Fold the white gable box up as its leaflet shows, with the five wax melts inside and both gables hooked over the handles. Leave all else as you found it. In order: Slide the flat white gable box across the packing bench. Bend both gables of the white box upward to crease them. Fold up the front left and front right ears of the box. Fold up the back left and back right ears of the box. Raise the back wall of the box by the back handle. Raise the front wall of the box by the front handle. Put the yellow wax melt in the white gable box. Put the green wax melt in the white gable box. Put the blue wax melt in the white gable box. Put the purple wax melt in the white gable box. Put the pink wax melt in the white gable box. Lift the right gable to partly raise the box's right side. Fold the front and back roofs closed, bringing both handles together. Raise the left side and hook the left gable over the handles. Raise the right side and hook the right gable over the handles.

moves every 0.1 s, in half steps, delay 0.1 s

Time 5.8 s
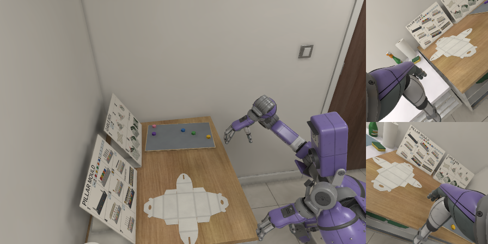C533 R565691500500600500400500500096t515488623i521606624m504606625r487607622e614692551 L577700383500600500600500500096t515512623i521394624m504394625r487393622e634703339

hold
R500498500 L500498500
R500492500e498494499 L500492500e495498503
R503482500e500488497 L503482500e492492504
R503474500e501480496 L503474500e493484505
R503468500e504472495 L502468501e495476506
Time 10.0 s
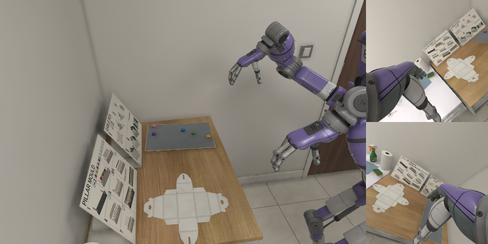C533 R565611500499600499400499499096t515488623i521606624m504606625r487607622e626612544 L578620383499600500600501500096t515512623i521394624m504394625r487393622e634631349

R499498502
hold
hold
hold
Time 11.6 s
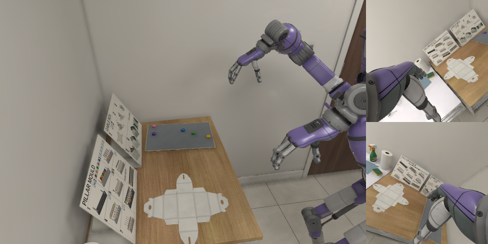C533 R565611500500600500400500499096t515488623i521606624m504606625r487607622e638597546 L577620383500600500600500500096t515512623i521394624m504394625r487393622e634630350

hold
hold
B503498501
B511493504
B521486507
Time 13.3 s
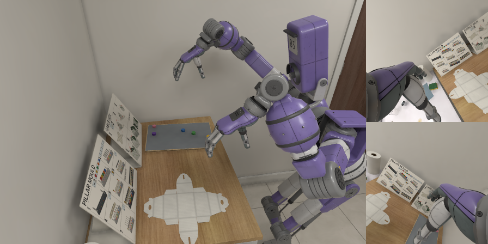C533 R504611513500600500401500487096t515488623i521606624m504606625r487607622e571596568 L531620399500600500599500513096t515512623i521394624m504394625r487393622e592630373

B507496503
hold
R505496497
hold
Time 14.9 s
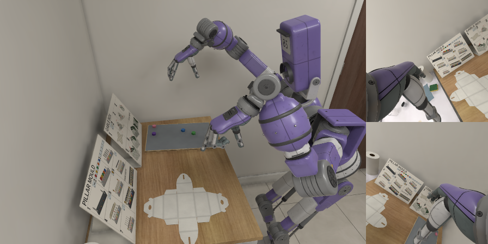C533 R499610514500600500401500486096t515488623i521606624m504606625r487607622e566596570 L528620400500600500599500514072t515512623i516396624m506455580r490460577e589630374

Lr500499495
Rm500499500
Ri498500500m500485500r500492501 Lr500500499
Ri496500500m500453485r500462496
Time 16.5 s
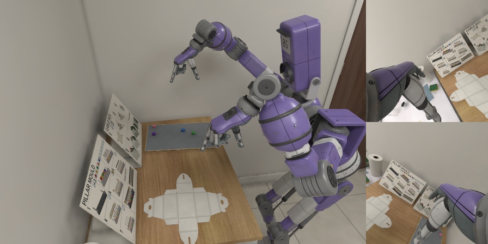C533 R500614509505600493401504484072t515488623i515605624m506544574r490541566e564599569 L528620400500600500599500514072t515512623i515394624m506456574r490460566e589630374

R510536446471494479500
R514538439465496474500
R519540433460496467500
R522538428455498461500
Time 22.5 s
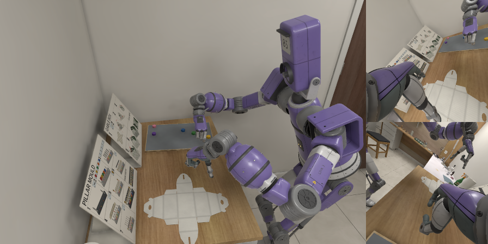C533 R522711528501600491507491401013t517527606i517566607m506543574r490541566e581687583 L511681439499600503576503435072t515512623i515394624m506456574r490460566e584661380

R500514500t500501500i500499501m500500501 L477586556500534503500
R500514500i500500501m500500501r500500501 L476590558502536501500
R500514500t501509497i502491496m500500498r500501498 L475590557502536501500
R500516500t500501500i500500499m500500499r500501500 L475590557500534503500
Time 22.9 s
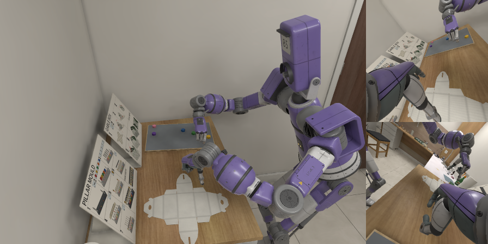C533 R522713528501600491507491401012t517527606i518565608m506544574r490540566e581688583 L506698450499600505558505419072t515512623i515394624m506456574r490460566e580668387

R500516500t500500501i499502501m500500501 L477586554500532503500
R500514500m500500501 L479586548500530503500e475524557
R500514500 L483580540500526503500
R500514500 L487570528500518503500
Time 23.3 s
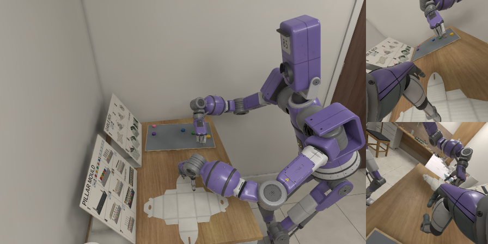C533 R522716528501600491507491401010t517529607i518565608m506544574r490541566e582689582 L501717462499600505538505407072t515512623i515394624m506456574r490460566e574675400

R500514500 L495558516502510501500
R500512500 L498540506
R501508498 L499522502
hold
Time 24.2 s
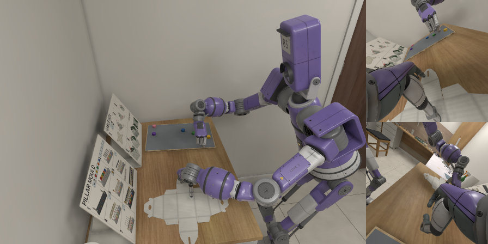C533 R522719528501600491507491401011t517529607i517565608m506544574r490541566e583690582 L500731465498600506532506405072t515512623i515394624m506456574r490460566e572680408

L500518500
L500510500
hold
hold
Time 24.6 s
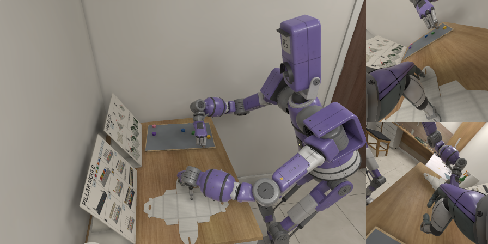C533 R522719528501600491507491401011t517529607i517565608m506544574r490541566e583690582 L500734464498600506532506405073t515513623i515394624m506456574r490460566e573681409

L500502500
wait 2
L500502500
L502504501
L508504512t500499500
L518502525
L527502537t501498501
L533502548
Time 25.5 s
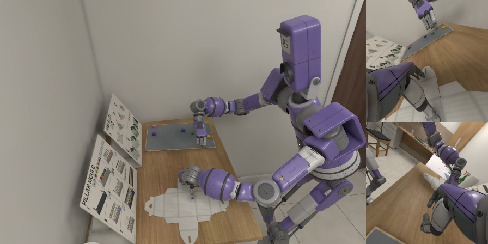C533 R522719528501600491507491401011t517529607i517565608m506544574r490541566e583690582 L502734467498600506531506405073t514513622i515394624m506456574r490460566e573682409

L538504554t502498501
L542502560t502497501
L543502561
L544504564t503496501
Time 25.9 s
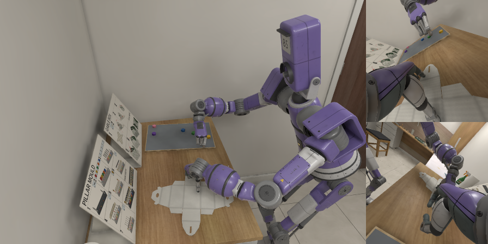C533 R522719528501600491507491401011t517529607i517565608m506544574r490541566e583690582 L510734478498600505531506405074t514514622i515394624m506456574r490460566e575685409

L544504564
L545502562
L543504558
L540504556t502497501
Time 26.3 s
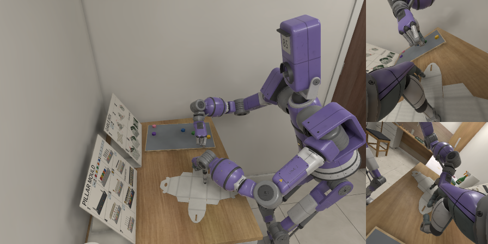C533 R522719528501600491507491401011t517529607i517565608m506544574r490541566e583690582 L519734491498600505531506405072t515512623i515394624m506456574r490460566e576688412

L530504545
L523504535t502496501
L513502519
hold
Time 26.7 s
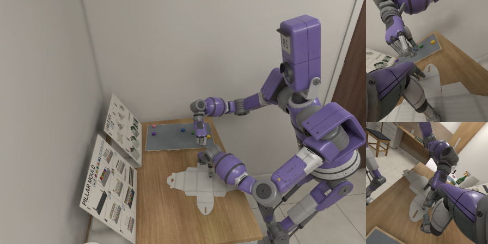C533 R522719528501600491507491401011t517529607i517565608m506544574r490541566e583690582 L526734501498600505531506405073t515513622i515394624m506456574r490460566e577690416

Lt502496501
L500504500
hold
Lt501497500
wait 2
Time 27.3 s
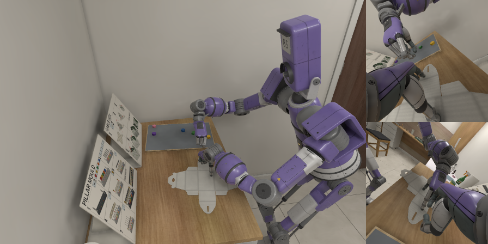C533 R522719528501600491507491401011t517529607i517565608m506544574r490541566e583690582 L526734502498600505531506405071t516511623i515394624m506456574r490460566e577691417

Lt502496501
hold
Lt501496501
Lt501496501
hold
hold
hold
hold
hold
hold
hold
hold
hold
hold
hold
Lt501496501
Lt500496501
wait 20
R502510504500504500500 L498492496
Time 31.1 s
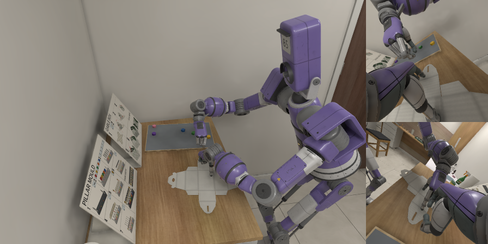C533 R522719528501600491507491401011t517529607i517565608m506544574r490541566e583690582 L526734502498600505531505405071t515511623i515394624m506456574r490460566e577691417

R505520504500506500500 L499478492t500489503i500502501
R506524505500506500500 L499470476502502501500t500487502i500508502
R506524502500506500500 L498470458t500487497i500512502
R506524502500506500500 L498478436500504500500t500490492i500511500
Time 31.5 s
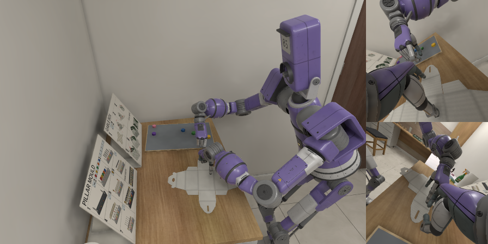C533 R523723529500600491503491400011t517529607i517565608m506544574r490541566e585691583 L526729498498600506531506405055t516499625i516402626m506456574r490460566e577689414

R505524504500506500500 L496486419500508500500t499491487
R505522504500504500500 L495496414501512498500t500491485i499502497
R503522503500504500500 L494502412501514498500t501489489i499505490
R500522503 L493506410500514500500t501488494i500511483
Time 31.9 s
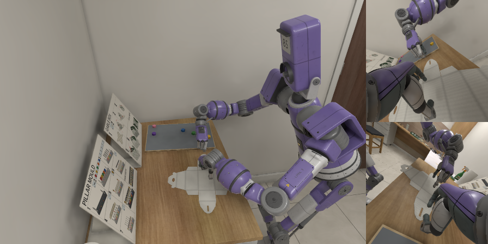C533 R524728530500600491500491400011t517529607i517565608m506544574r490541566e588692583 L526727481498600506524507403037t516486610i515411625m506456574r490460566e580686403

R500522503 L493506410500514500500t501490498i501511484
R500522503 L496506409501514498500t501495499i502510491
R502520501 L496506409501514498500t501497500i502510498
R502516501 L495506411502514501500t500496500i501511500
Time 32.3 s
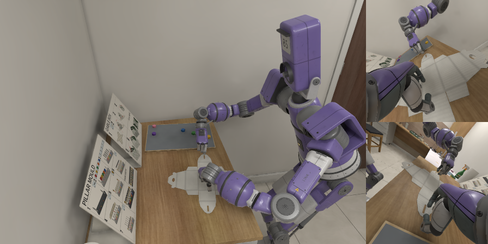C533 R525733530500600491499491400011t517529607i517565608m506544574r490541566e590694583 L525728461499600508514508401019t517475606i516426608m506456574r490460566e585684393

R500516503500502500500 L495506408500516500500t499501499i500504498m500500499r500500499
R500514503 L495506414500514500500t499506500i500502500m500501500r500499500
R500512500 L494508415500514500500t500501500i500502500r500499500e505482481
R500508500 L496520429500510500500t501498501r500500501
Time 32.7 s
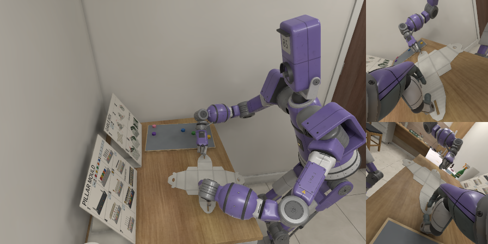C533 R525736531500600491498491400011t517529607i517565608m506544574r490541566e591694582 L523729442499600509503509400017t516477606i517432607m506457574r490460566e589681388

R500508500 L495530442500508500500t501496500
R500508500 L499536466t500498499i500502499
R501506498 L500534484t501491496i502510496m500500498r500500498
R500504500 L501526493t500499500i500501500m500499500r500500499
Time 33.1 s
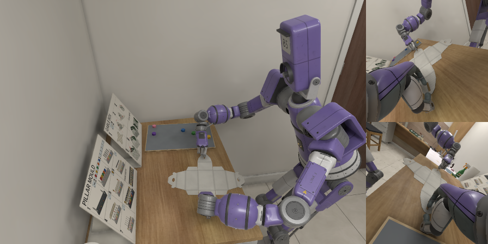C533 R525738530500600491498491400010t517529607i517565608m506544574r490541566e591695582 L523736432500600509498509400012t517473606i518435607m506457574r490460566e589680387

R500504500 L500516497t500497500i500502500m500499500
L500508500t500503502i499495502r500500501
hold
Rt501500500
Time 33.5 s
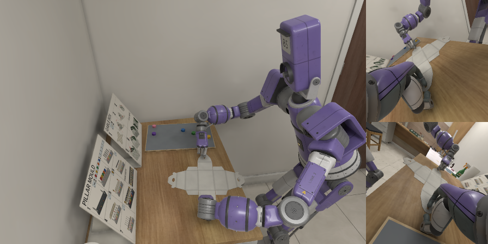C533 R525738530500600491498491400010t517529607i517565608m506544574r490541566e591695582 L523739431500600509498509400009t517470606i518437607m506456574r490460566e589682388

hold
L499502502
R499502492 L501502508
R499502486500498500500 L503502515
R499502486 L503502515t500501501
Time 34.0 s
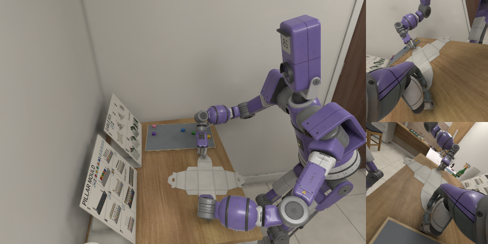C533 R525739530500600491498491400010t518529606i517565608m506544574r490541566e591695581 L523738432500600509498509400011t518471606i518435607m506456574r490460566e589682388

R500500490 L500502513
R501496496 L499496507
R501490496t500500499 L501492506
R500482497 L499484504
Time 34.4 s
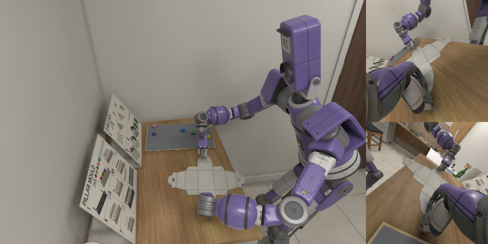C533 R525738528500600492499492400011t518528607i517565608m506544574r490541566e590696581 L523738434500600508498508400012t518473607i518435607m506456574r490460566e589682388

R499476494 L499478507t500498499
R499472492t499502499 L500472510
R500470487 L500470513t499497498
R499466479t499503499 L499468520t499496497
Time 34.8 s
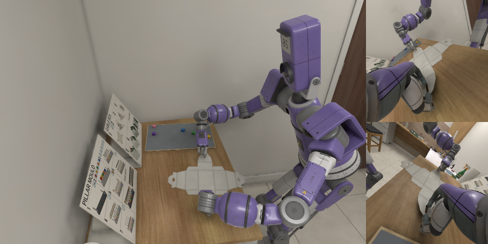C533 R525734527500600492499492400012t518527607i517565608m506544574r490541566e589695581 L523734435500600508498508400013t518474608i518435607m506456574r490460566e589681387

R499468473t499503498 L501468527
R498470468t499504498 L501470534501500498500t499495497
R499474463 L500474538e487492503
R499482460 L500482541t500496499
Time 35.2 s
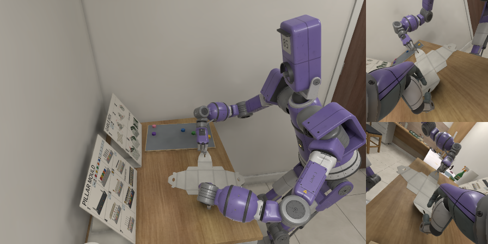C533 R525726523500600492499492400011t518528605i517565608m506544574r490541566e587694581 L524726439500600508499508400011t517472605i518435607m506456574r490460566e588679387

R498486458 L500488541
R498492455t499501501 L499492543
R499496460t499500502 L498498540t500500502
R499500476 L499500527t500502503
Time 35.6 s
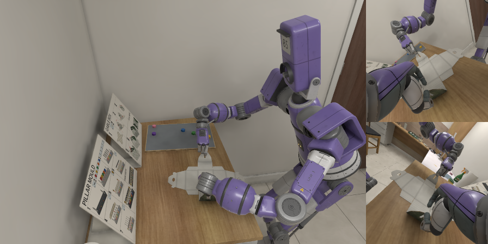C533 R525723514500600492499492400008t517532604i517565608m506544574r490541566e583695577 L524723448500600509499509400007t517468603i518435607m506456574r490460566e586679388

R498502490t499497503 L500502510t499503504
Lt499504504
Rt499496503 Lt499505504
R499502502t500496503 L500502497
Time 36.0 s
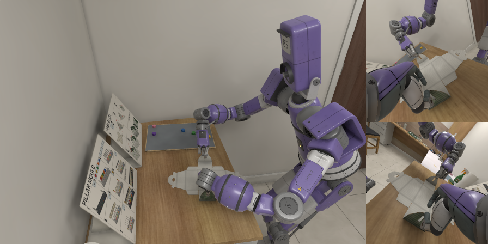C533 R525722511500600491499491400007t517532605i517565608m506544574r490541566e582695575 L524722451500600509498509400007t517467605i518435607m506456574r490460566e585679390

R500492510t500495503 L499494489t499506503
R500484518t500495503 L501486480t500506503
R512480520 L511482480t500504502
R527484514t500501499 L527484486t501499499
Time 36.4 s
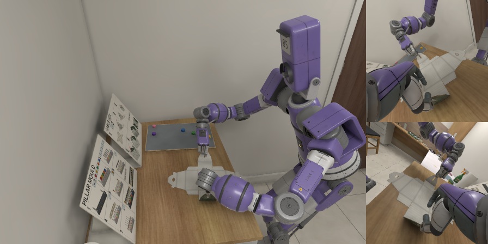C533 R525720513500600492499492400012t517527608i517565608m506544574r490541566e582695577 L524720449500600509498509400012t517473608i518435607m506456574r490460566e585678388

R550500499500504500500 L551500500500496500500
R565516480500508500500 L566518517500494500500t500498498
R561534467500508500500 L563536530500492500500
R546550463500508500500 L548548536500490500500t500499499e531518494
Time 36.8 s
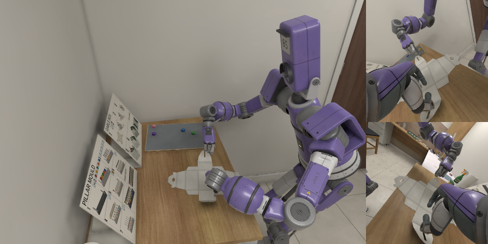C533 R534720513500600492496492400011t517528607i517565608m506544574r490541566e590695581 L534720449500600509501509400012t517472607i518435607m506456574r490460566e593679383

R526560467 L528558533e517520504
R508558478500502500500 L508558522
R501554486 L500554516
R498540490 L498542509
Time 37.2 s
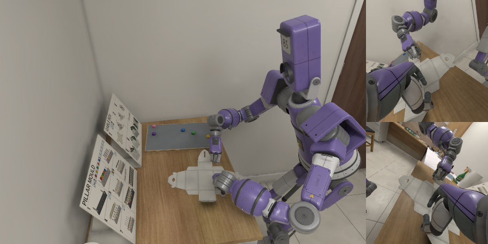C533 R541732506499600492492492401011t517528607i517565608m506544574r490541566e596700579 L540732456499600508505508401011t517471606i518435607m506456574r490460566e597684383

R499528494 L499528504
R500518497 L500518503
hold
hold
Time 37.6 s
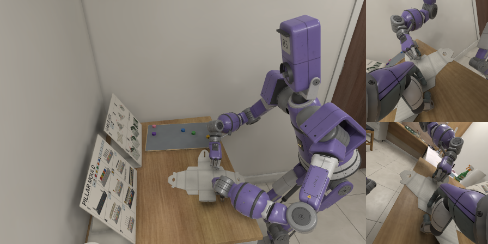C533 R541738504499600492492492401011t517528607i517565608m506544574r490541566e597702577 L540739457499600509505509401010t517471606i518435607m506456574r490460566e597687385

R500502490t501501500 L500502510
R501502483 L501502521t500500501
R501502483 L502502520
R500502487 L501502514
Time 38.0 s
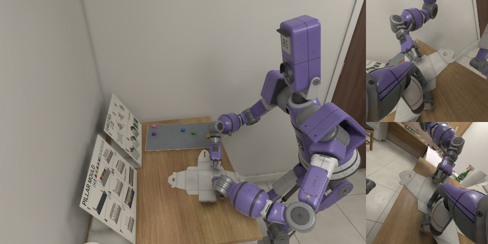C533 R541739503499600492492492401010t517529606i517565608m506544574r490541566e597703576 L540739459499600508505508401010t517471606i518435607m506456574r490460566e596687386

R500502490
R499502492 L501504508
R501500493t500503499 L501502508
R501498493 L501498508
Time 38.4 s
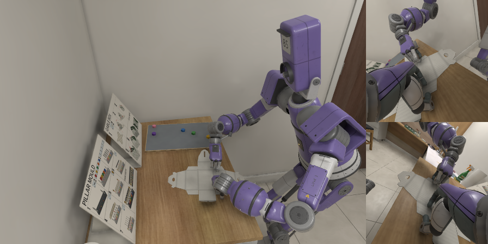C533 R541738502499600492492492401013t518527608i517565608m506544574r490541566e596703575 L540738460499600508506508400012t517472607i518435607m506456574r490460566e596687387

R501496493t500504498 L501496508t500498499
R499492494t500505497 L502492507
R499488494 L502488507t500496498
R501486493497502500500t500507496 L499486507501498498500t500495497
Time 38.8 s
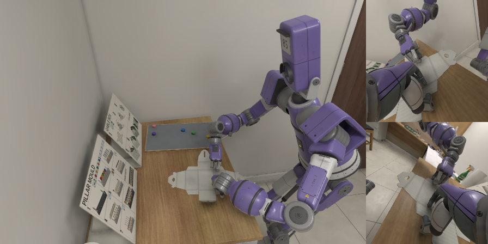C533 R541738501499600492492492401014t517526608i517565608m506544574r490541566e596703575 L540738460499600508506508400013t517474608i518435607m506456574r490460566e596687387

R499486492497512500500e508508493 L498486509501488498500
R496486492500522500500t501507496e515510491 L497486510502478501500t500494496
R497486487500530500500t501507497 L499486514502472501500
R497488485498532499500 L499488517501468498500t501494497
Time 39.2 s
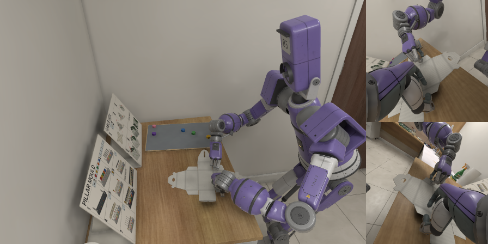C533 R540734500498600492481492402010t517529605i517565608m506544574r490541566e598704574 L539734461498600508517509402012t517473606i518435607m506456574r490460566e597686385

R497492485498534499500t500505499 L498492519500468500500t501495498
R496492486500534500500t500502500 L496494517500466500500t501496500
R496494486499534502500t500500501 L497496516502466501500t500498501
R496496486497532503500t500498502 L497498513503466503500t500500502
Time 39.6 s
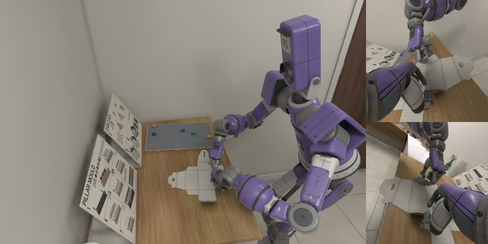C533 R540732497497600492460491409005t518534603i517565608m506544574r490541566e601707571 L539732464497600508537508407007t518468603i518435607m506456574r490460566e599687385

R499502486495532503500t500496503 L499502514505468504500t500503502
R499508486495532503500t500496502 L499506514505468504500t500504502
R497514487496532505500 L497512513506468505500
R497518487495532506500 L498516512506468505500
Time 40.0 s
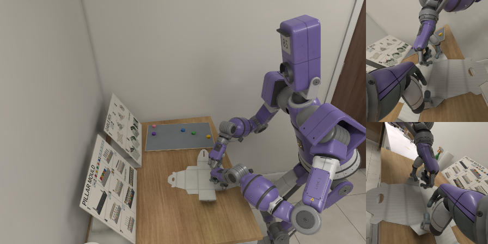C533 R539732494493599490439488421009t518531606i517565608m506544574r490541566e608711566 L538733468493599509558512419009t518469606i518435607m506456574r490460566e603692387

R500520490494532508500t500499500 L500520510506468505500
R499520494495530506500 L499520507507470508500
R500514497496518505500 L500514503503480505500
R500504497499506502500
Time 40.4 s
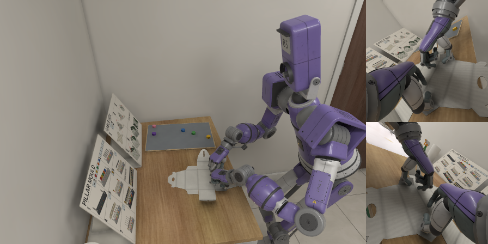C533 R538737492486598488422482440010t518529606i517565608m506544574r490541566e619715557 L538737470486598512576519437010t518471606i518435607m506456574r490460566e612700392

R500500500
Lt499501500
hold
hold
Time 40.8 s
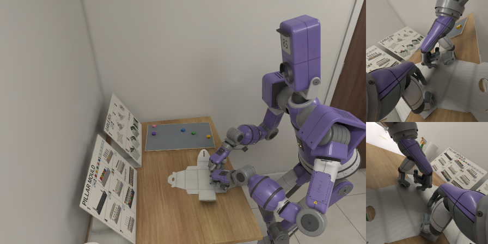C533 R538737492485598488422481441010t518529606i517565608m506544574r490541566e620715557 L538737470485598512577519439010t518471606i518435607m506456574r490460566e612700392

hold
R498482512504492495500 L499482489497510497500e478476480
R498464522508482493500 L498464477493520492500
R498462524507472495500 L497462475493528492500
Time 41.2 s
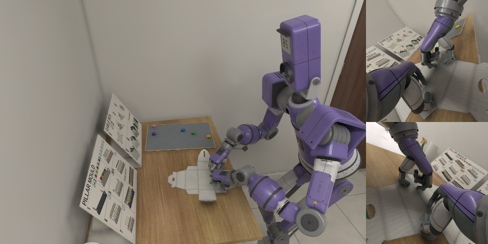C533 R538736493487598489423483439010t518529606i517565608m506544574r490541566e618715558 L538736469486598511575518436011t517472606i518435607m506456574r490460566e610699391

R501472524503466497500 L502472476495532496500
R504484521503464497500 L502484478498536499500
R503494518503462497500 L504494483498538499500
R503500515501462498500 L503500484498536499500
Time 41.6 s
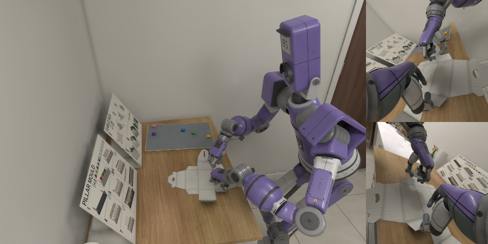C533 R539729498491599490439487422010t518529606i517565608m506544574r490541566e608710569 L538730464492599510559513420011t517472606i518435607m506456574r490460566e604689383

R503500515501464498500e476478527 L501500486498536499500
R504500514503464500500 L503500487497536497500
R504500514503464500500 L504500485497538497500
R504502514503464497500 L504500485497538497500
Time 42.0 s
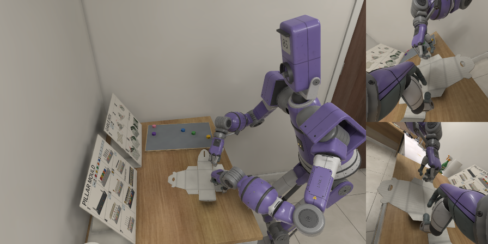C533 R540729501495599490463489408010t518529606i517565608m506544574r490541566e602704575 L539729461495599510535511407011t517472606i518435607m506456574r490460566e600684381

R504502514503466497500 L503500487498536499500
R502500510501472498500 L503502490498528499500
R501500508501478498500 L502500491498520499500
R502500504 L501500496498512499500
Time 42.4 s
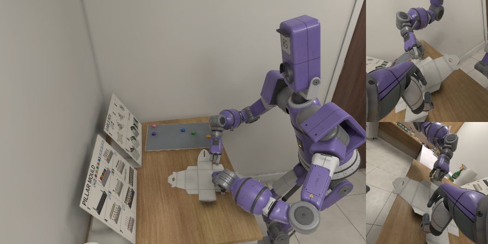C533 R540730504499600491486491401010t518529606i517565608m506544574r490541566e596700578 L540730458499600509510509401011t517472606i518435607m506456574r490460566e597682383

L500500500500504500500
R500500500500500500500
L500500500
R500502500 L500502500
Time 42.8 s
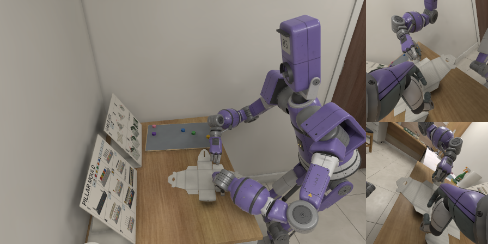C533 R541729505499600491491491401010t518529606i517565608m506544574r490541566e595700579 L540730457500600509505509401011t517472606i518435607m506456574r490460566e596682383

R501510498 L499512504
R500518497 L501524508
R500520497500498500500 L501524511500498500500
R498516499 L501520508
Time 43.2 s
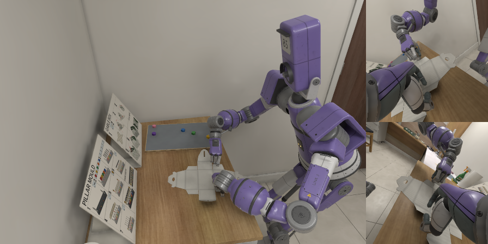C533 R541733504500600491492491401010t518529606i517565608m506544574r490541566e596701578 L540733459500600509506509401011t517472606i518435607m506456574r490460566e596684385

hold
L500504500
R500500500
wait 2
R501502496 L501502506
